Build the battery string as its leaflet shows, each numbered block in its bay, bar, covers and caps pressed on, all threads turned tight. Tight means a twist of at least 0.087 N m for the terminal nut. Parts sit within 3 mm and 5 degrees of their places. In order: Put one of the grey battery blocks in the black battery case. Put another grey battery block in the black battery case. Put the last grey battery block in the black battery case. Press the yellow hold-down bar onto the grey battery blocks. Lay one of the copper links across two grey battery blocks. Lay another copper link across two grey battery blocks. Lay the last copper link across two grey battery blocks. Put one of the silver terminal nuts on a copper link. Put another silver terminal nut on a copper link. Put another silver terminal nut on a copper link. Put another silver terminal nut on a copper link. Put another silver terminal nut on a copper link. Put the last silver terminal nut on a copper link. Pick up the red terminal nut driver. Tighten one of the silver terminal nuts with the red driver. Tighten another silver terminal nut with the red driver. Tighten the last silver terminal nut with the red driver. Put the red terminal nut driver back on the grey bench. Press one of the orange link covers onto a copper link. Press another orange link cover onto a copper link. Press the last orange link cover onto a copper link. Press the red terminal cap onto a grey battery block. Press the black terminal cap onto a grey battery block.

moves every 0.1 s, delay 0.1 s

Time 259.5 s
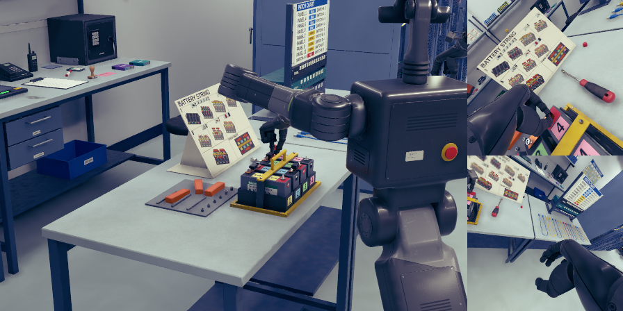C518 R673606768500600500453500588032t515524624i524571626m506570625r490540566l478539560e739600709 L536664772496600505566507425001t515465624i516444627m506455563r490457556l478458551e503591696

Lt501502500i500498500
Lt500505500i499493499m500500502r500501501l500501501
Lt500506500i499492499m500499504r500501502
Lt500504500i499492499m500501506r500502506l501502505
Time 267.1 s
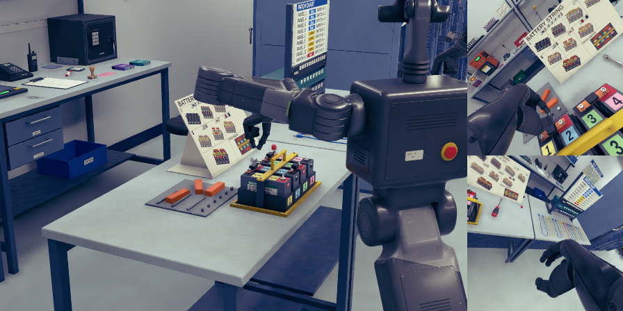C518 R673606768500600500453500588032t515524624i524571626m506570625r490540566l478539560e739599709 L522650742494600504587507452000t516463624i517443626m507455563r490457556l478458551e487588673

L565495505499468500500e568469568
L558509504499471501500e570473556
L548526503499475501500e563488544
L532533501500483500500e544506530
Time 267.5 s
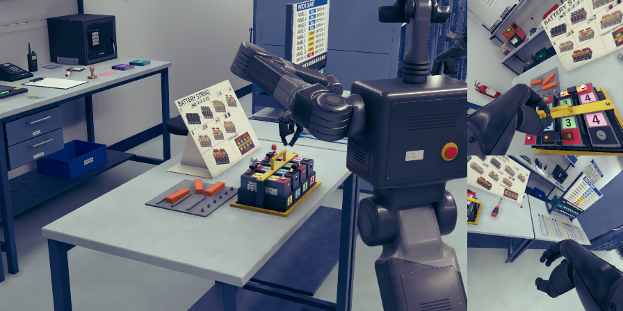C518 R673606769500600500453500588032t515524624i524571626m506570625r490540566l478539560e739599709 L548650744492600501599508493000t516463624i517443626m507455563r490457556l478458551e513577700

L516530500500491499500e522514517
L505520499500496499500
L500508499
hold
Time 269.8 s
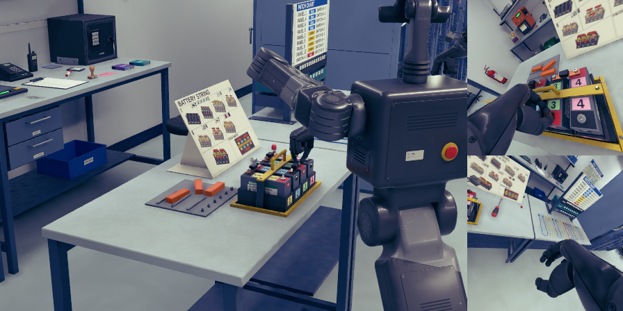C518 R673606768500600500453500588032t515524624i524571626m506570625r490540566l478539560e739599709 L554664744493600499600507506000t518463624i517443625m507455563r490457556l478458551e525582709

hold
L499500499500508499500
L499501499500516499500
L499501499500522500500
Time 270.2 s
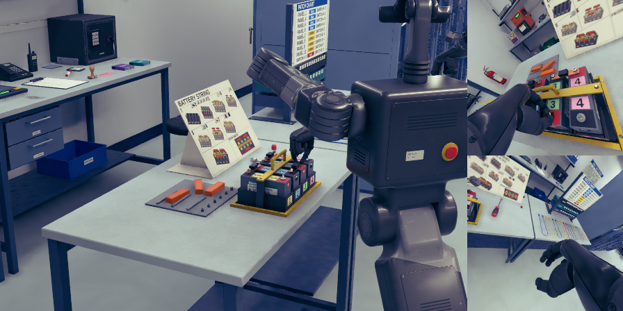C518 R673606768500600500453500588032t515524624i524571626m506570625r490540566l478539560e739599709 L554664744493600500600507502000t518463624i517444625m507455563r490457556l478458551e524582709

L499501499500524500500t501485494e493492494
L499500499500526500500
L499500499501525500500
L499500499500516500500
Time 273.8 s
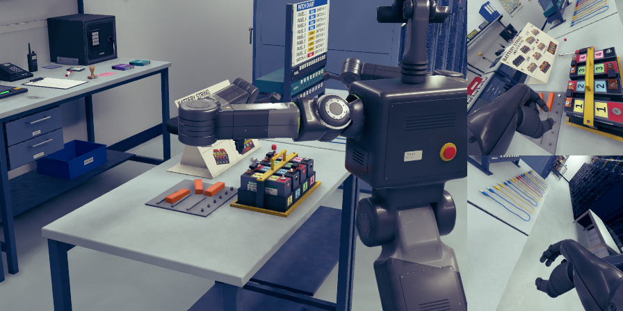C518 R609648801501600500561500579032t515524624i524571626m506570625r490540566l478539560e671604753 L503644714501600501521501402006t516468624i516438626m506457573r490460566l478461559e480598618

R492509506500506501500 L486497489499505501500e505510487
R499504502
hold
R501499499
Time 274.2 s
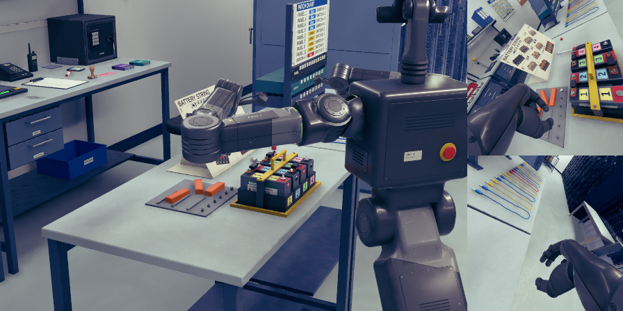C518 R605652803500600500567500574032t515524624i524571626m506570625r490540566l478539560e661607753 L497644710500600500515500401006t516468624i516438626m506457574r490460566l478461559e483605610

hold
hold
hold
R501498499 L502499500
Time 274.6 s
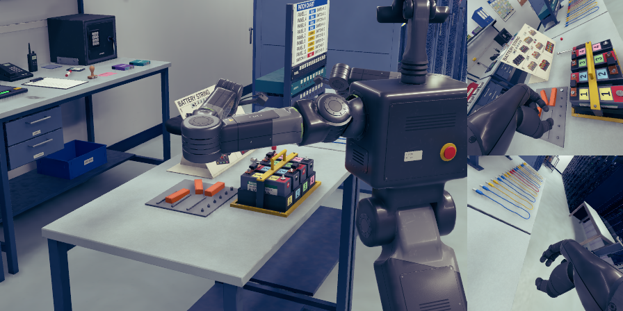C518 R605652803500600500567500574032t515524624i524571626m506570625r490540566l478539560e661607753 L497644710500600500515500401006t516468624i516438626m506457574r490460566l478461559e483605610

hold
hold
hold
B500499501
B500497506
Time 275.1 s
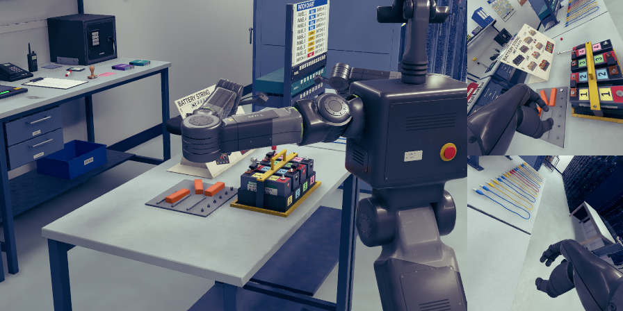C518 R605652803500600500567500574032t515524624i524571626m506570625r490540566l478539560e661607753 L497644710500600500515500401006t516468624i516438626m506457574r490460566l478461559e483605610

R502499499 B501494514
B502491523
B502487531
B502483539
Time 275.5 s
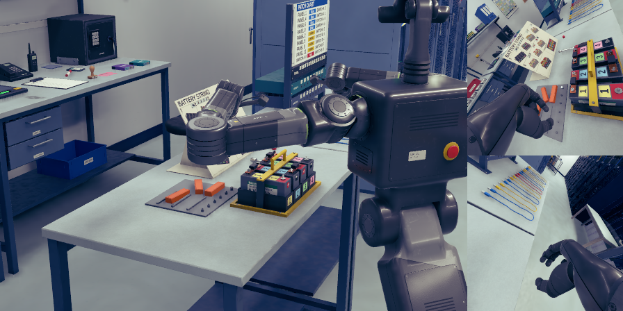C518 R600652804500600500563500578032t515524624i524571626m506570625r490540566l478539560e659607756 L497644706500600500520500402006t516468624i516438626m506457574r490460566l478461559e486605606

B503480546
B504478552
B504475558
L501499500 B505473564
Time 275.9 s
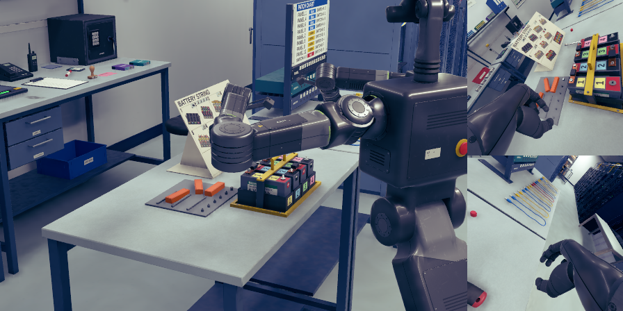C518 R587652804500600500552500586032t515524624i524571626m506570625r490540566l478539560e653607765 L498644693500600500533500406006t516468624i516438626m506457574r490460566l478461559e500605594

B506471570
B506469575
B506467578
B507466580
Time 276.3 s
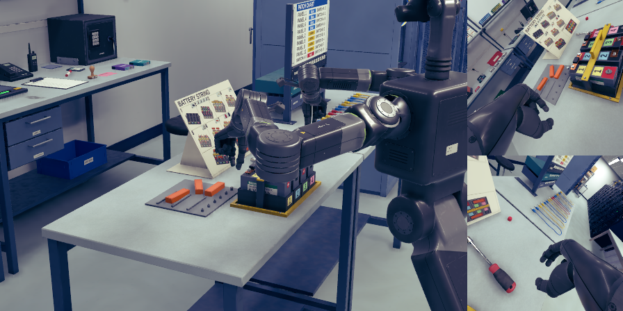C518 R566652802500600500532500595032t515524624i524571626m506570625r490540566l478539560e639607777 L503644674500600500552500415006t516468624i516438626m506457574r490460566l478461559e525605579

B507465583
B507465585
B507464586
B508464585
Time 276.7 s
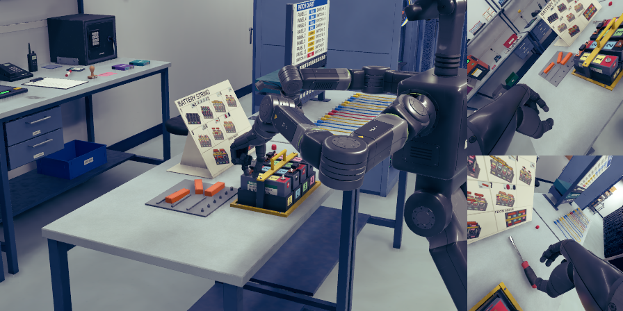C518 R544652794500600500508500600032t515524624i524571626m506570625r490540566l478539560e621607787 L514644655500600500572500430006t516468624i516438626m506457574r490460566l478461559e558605567

B507465583
B507466581
B507467580
B507468577
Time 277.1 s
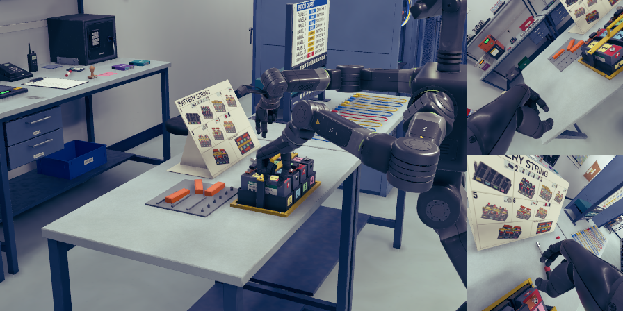C518 R524652780500600500484500599032t515524624i524571626m506570625r490540566l478539560e600607793 L529644638500600500586500450006t516468624i516438626m506457574r490460566l478461559e594605564

B506469572
B505471567
B504474562
B504477556
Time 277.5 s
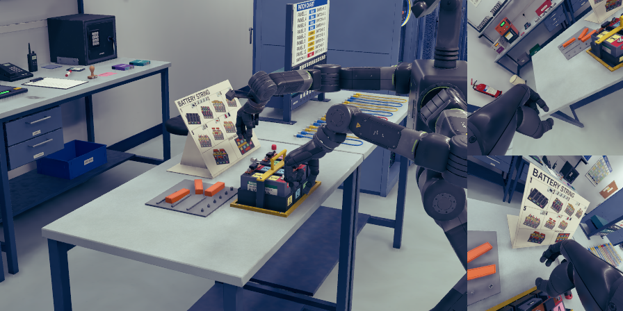C518 R510652766500600500463501593032t515524624i524571626m506570625r490540566l478539560e581607794 L545644628500600500595500469006t516468624i516438626m506457574r490460566l478461559e624605569

B504479550
B503482543
B502485536
B502488528
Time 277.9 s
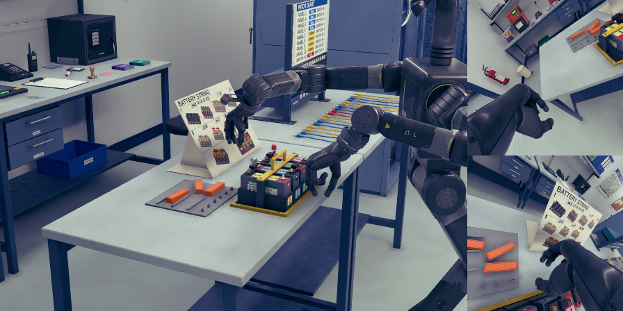C518 R502652754500600500451500587032t515524624i524571626m506570625r490540566l478539560e568607792 L556644622500600500599500483006t516468624i516438626m506457574r490460566l478461559e645605576

B501491520
B501495511
hold
hold
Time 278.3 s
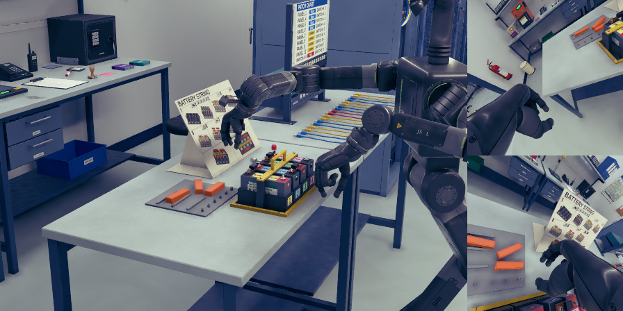C518 R500652750500600500446500584032t515524624i524571626m506570625r490540566l478539560e563607790 L561644621500600500599500488006t516468624i516438626m506457574r490460566l478461559e653605580

hold
hold
hold
R501499502
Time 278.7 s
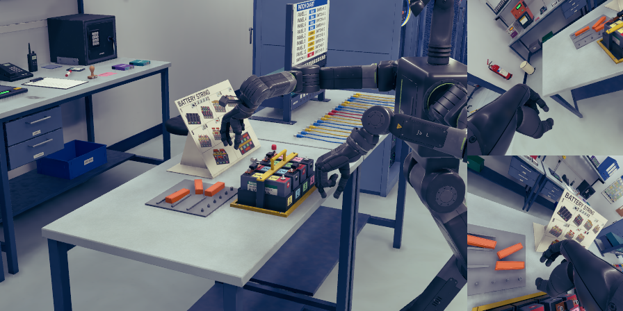C518 R500652749500600500446500584032t515524624i524571626m506570625r490540566l478539560e563607790 L561644621500600500599500488006t516468624i516438626m506457574r490460566l478461559e653605580

Rt500498501i499503501m500498499
Rt500489502i498513502m499487491
Rt500477501i496524501m499478475
Rt500470499i495529498m500476460
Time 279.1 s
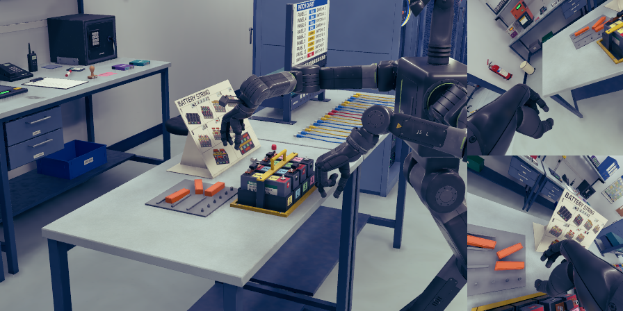C518 R500652749500600500446500584038t515517626i523579627m505562620r490540566l478539560e563607790 L561644621500600500599500488006t516468624i516438626m506457574r490460566l478461559e653605580

Rt500475497i494521496m501487461
Ri495511497m501497476
Rm501500490
Rm500500497
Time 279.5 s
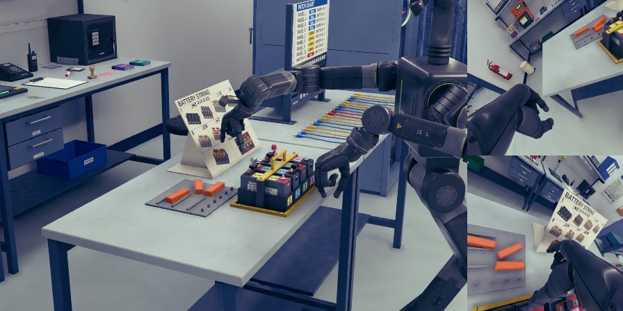C518 R500652749500600500446500584071t514489623i516606624m506544576r490540566l478539560e563607790 L561644621500600500599500488006t516468624i516438626m506457574r490460566l478461559e653605580

Rt501500500i500499500
R501508500501500501500t501506501i500495501
R501521498502500501500t500512501i499490501
R500535495503499502500t500515501i500490500
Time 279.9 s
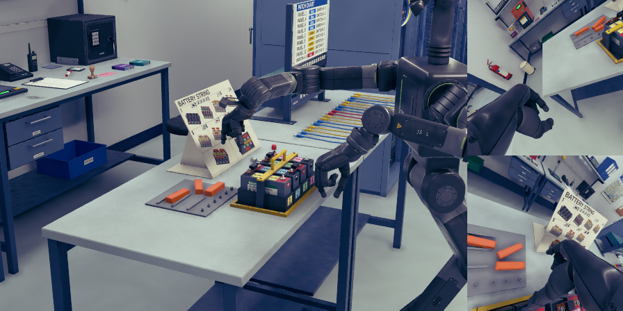C518 R500654749500600501446499584064t515492624i516599626m506544575r490540566l478539560e563607790 L561644621500600500599500488006t516468624i516438626m506457574r490460566l478461559e653605580

R499542494504499503500t500512500i500493499
R500542495504500503500t500512500i500492499
R501533497502500502500t500513500i500489500e501514491
R501527500t500513500i500488500
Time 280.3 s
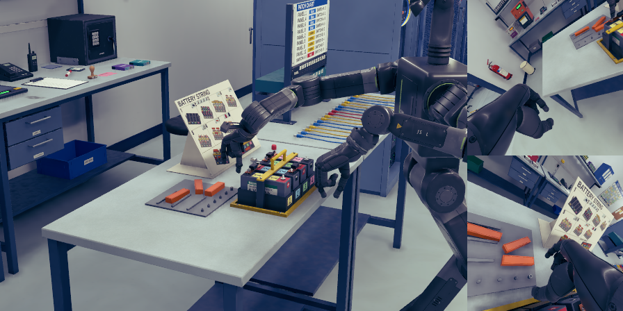C518 R499671747497600506446493584042t515508624i515587625m506544575r490540566l478539560e563616786 L561644621500600500599500488006t516468624i516438626m506457574r490460566l478461559e653605580

R501522501t500511500i500488500
R501514502t500509500i500488500
Rt500508500i500488500
Rt500509500i500495500
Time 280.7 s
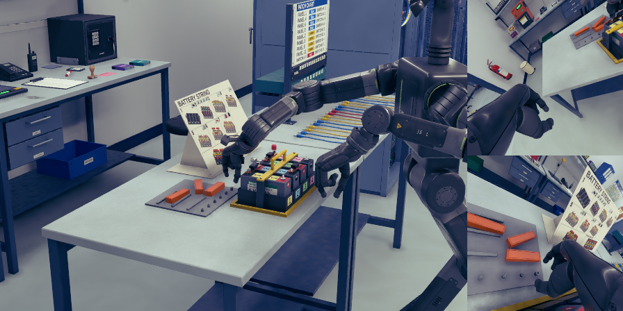C518 R499679747496600506446493584021t515522625i515572626m506543574r490540566l478539560e564620784 L561644621500600500599500488006t516468624i516438626m506457574r490460566l478461559e653605580

Rt500503500i500494500
Rt500504500
R501499501t500504499i500493499m500500499l500500499
Rt500501500i500499500m501500500l501500500
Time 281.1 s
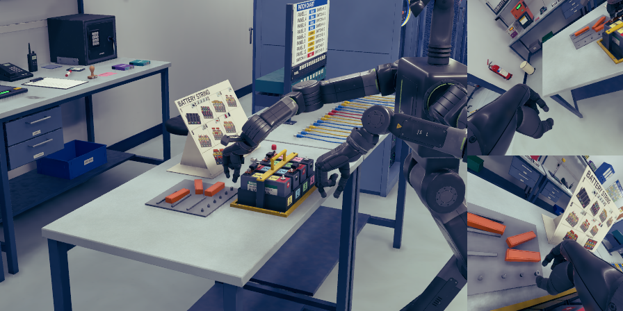C518 R499679747496600506446493584011t515528625i515565626m506543574r490540566l478539560e564620784 L561644621500600500599500488006t516468624i516438626m506457574r490460566l478461559e653605580

Rt500501500m501500500
R501499502t500499500m500500501
Rm499500500
hold
hold
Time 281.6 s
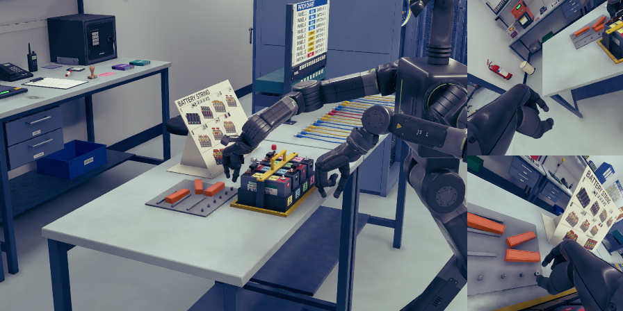C518 R499679747496600506446493584010t515529624i516564626m506543574r490540566l479539560e564620784 L561644621500600500599500488006t516468624i516438626m506457574r490460566l478461559e653605580

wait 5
R502505504
R503512507
R503515507
R501513505500500500500
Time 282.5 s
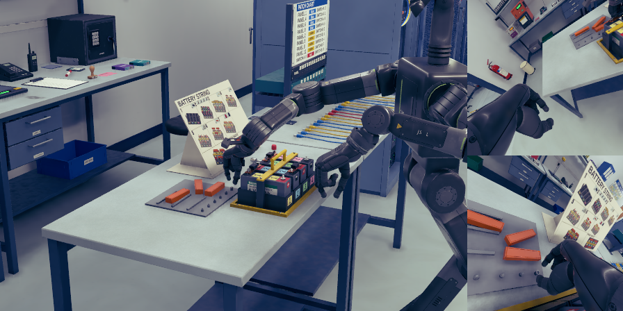C518 R500683749496600506446493584010t515529624i516564626m506544574r490540566l479539560e565622785 L561644621500600500599500488006t516468624i516438626m506457574r490460566l478461559e653605580

R501512502
R501511501
R501506501
R501502501
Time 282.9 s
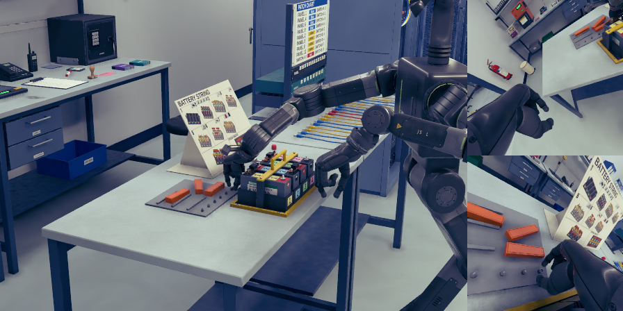C518 R500688749497600506446493584010t515529624i516564626m506544574r490540566l479539560e565625785 L561644621500600500599500488006t516468624i516438626m506457574r490460566l478461559e653605580

hold
hold
Rt500502500i500496500
Rt500505500i500494500
Ri500494500
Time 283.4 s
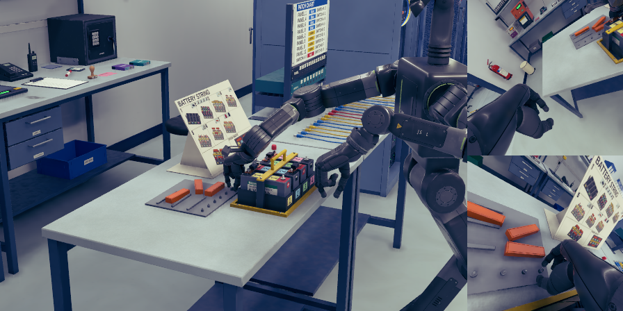C518 R500688749496600506446493584009t515529624i516564626m506543574r490540566l479539560e566625785 L561644621500600500599500488006t516468624i516438626m506457574r490460566l478461559e653605580

Rt500504500i501494500
Rt500504500i501494500
Rt500504500i500499499
Rt500504500
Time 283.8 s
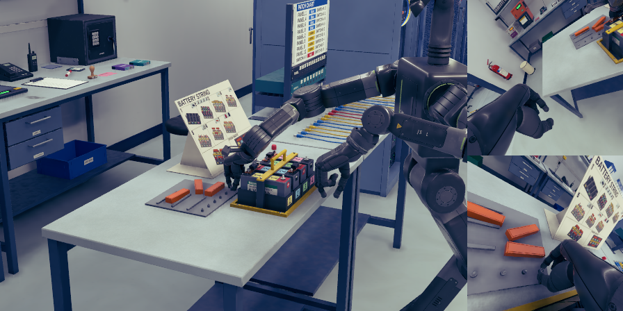C518 R500688749496600506446493584001t515535624i516558626m506543574r490540566l479539560e566625785 L561644621500600500599500488006t516468624i516438626m506457574r490460566l478461559e653605580

Rt500503499i501492498
Rt501509497i503485496m500500497r500500498l500500498
Rt502515494i504479493r500500497l500500497
Rt501516494i503479492m500500497
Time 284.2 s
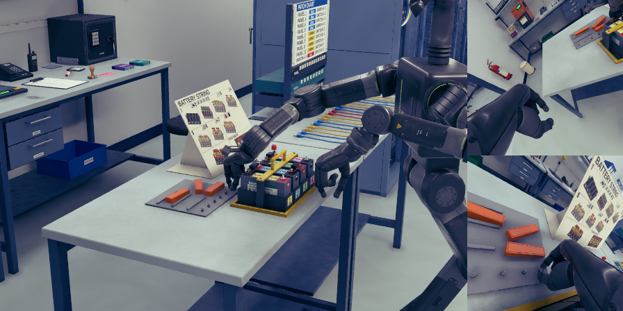C518 R500688749496600506446493584000t515536624i516557626m506543574r490540565l479539559e566625785 L561644621500600500599500488006t516468624i516438626m506457574r490460566l478461559e653605580

Rt502516494m500500497r500500497l501500497
Rt506515495m500500497r500500497
Rt506511496i496489495m501500497l501501498
Rt504504499i496498499m501500497r500500497l500500498
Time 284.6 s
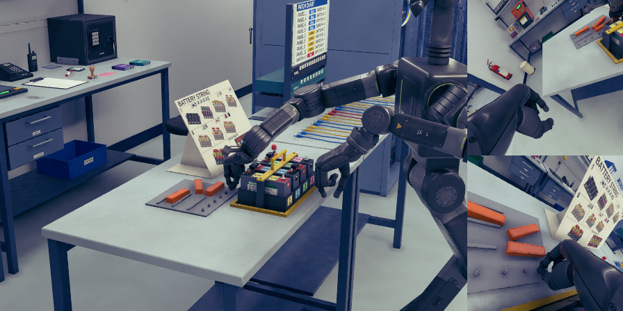C518 R500688749496600506446493584000t512544621i522543622m506544569r491540561l479539555e565625785 L561644621500600500599500488006t516468624i516438626m506457574r490460566l478461559e653605580

Rt504499501i495502501m500500497r499501498l500501498
Rt504499501m500501499l499501499
Rt506501500i499498499m500500501r499501501l500501501
Rt507504500i500497499r500501501
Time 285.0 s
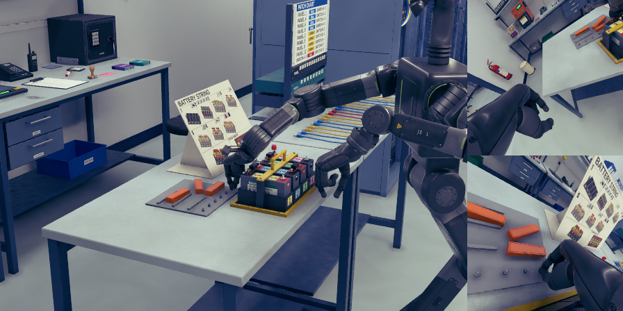C518 R500688749496600506446493584000t509542622i518545623m506544566r490540559l479540553e565625785 L561644621500600500599500488006t516468624i516438626m506457574r490460566l478461559e653605580

Ri500498499
Rt507499501i499505501m500500502r500500502l500500501
Rt507492501i498514502m500500505r500501503l501499504
Rt506488502i497519503m500500506r500500504l500499504
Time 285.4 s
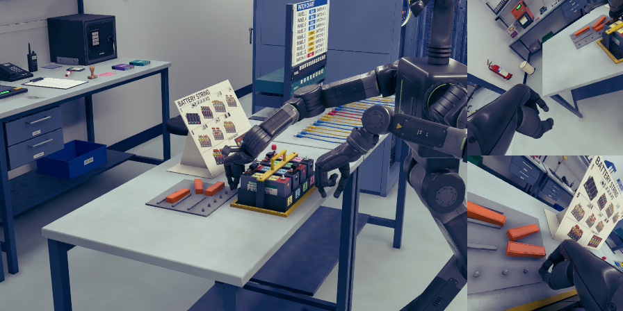C518 R500688749496600506446493584000t508541623i518545623m507544568r490541560l479541555e565625785 L561644621500600500599500488006t516468624i516438626m506457574r490460566l478461559e653605580

Rt506489502i497519503l500499504
Ri497516503r500500502
Rt501498500i498513502r500500502
Ri498512502r500499501
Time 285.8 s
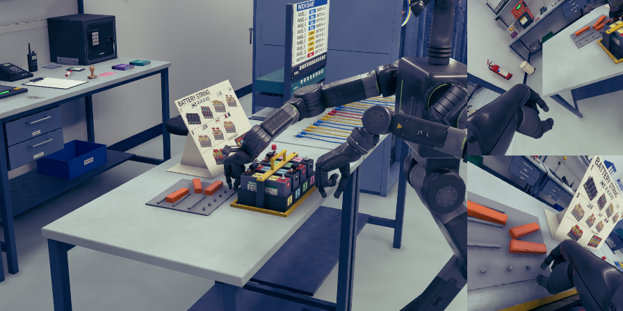C518 R500688749496600506446493584006t514530624i516558624m507544574r490541564l478539559e565625785 L561644621500600500599500488006t516468624i516438626m506457574r490460566l478461559e653605580

Ri498512501r500499501
Ri498511501
Ri499510501
hold
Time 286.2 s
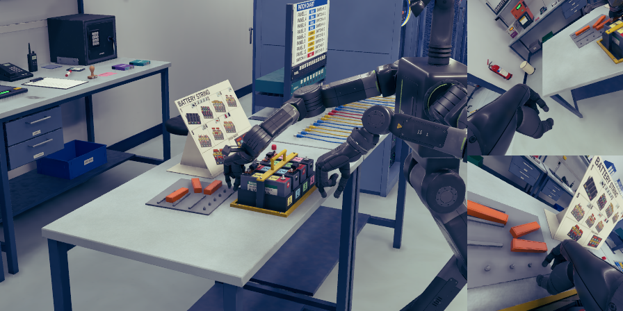C518 R500688749496600506446493584010t515530624i515564625m507544574r490540566l478539560e565625785 L561644621500600500599500488006t516468624i516438626m506457574r490460566l478461559e653605580

R500498502
R500491502
R500484502i499505501
R500481502i499502501
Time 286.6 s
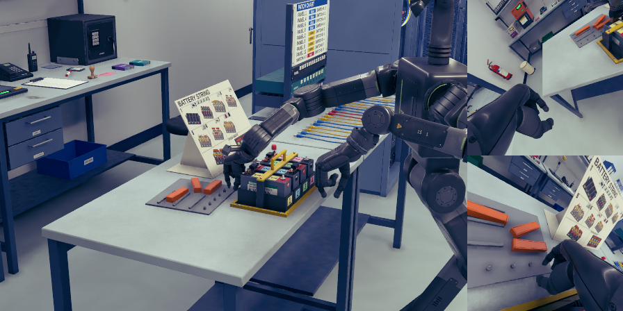C518 R500687749496600506446493584012t515529624i515569625m507544574r490540566l478539560e565624785 L561644621500600500599500488006t516468624i516438626m506457574r490460566l478461559e653605580

R501483501i500494500
R501490500i501493499
Ri501494499
hold
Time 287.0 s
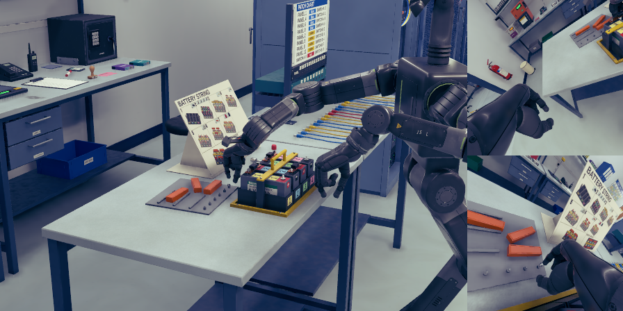C518 R500681749496600506446493584011t515529624i515567626m507544574r490540566l478539560e565622786 L561644621500600500599500488006t516468624i516438626m506457574r490460566l478461559e653605580

hold
R501497501i500499500e499494500
R501495502e499494501
R500494502
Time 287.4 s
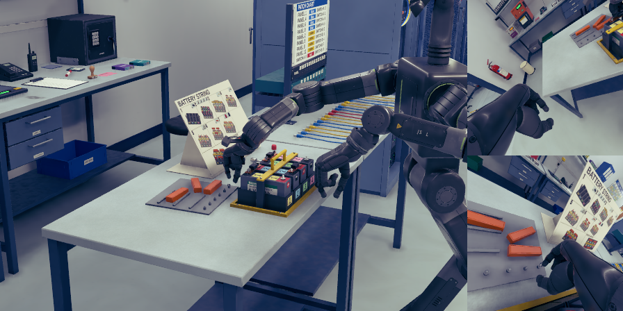C518 R500681749497600506446493584010t515529624i515565625m507544574r490540566l478539560e565621786 L561644621500600500599500488006t516468624i516438626m506457574r490460566l478461559e653605580

hold
hold
hold
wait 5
R498505506500498500500
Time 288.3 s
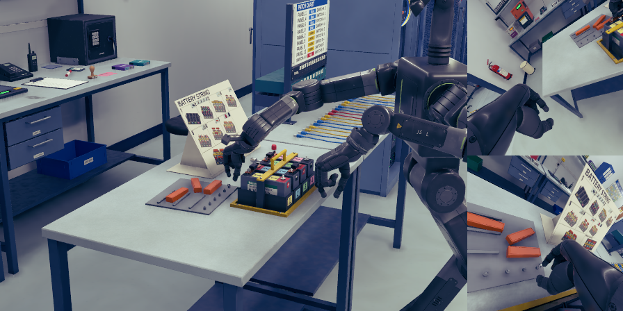C518 R500679749496600506446493584010t515529624i515565625m507544574r490540566l478539560e564620787 L561644621500600500599500488006t516468624i516438626m506457574r490460566l478461559e653605580

R494510510500495500500
R494513511499495500500
R497513507
R499514504
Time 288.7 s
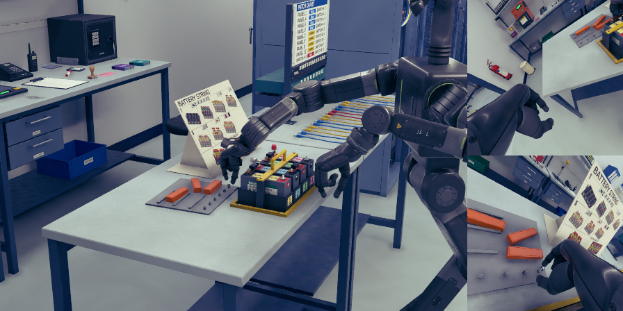C518 R498684752496600505441494581010t515529624i515565625m507544574r490540566l478539560e565621789 L561644621500600500599500488006t516468624i516438626m506457574r490460566l478461559e653605580

R500512501500499501500
R501507500
hold
hold
